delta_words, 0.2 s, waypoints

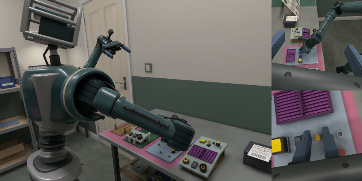R 190 514 887, 46 77 45, 70 -1 -71, 21. L -90 6 1016, 58 43 -70, -81 19 -55, 110. Base. Camera 547, -2 22 97, 100 7 0

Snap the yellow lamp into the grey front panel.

R right 0 close 21 L right 0 B500500500
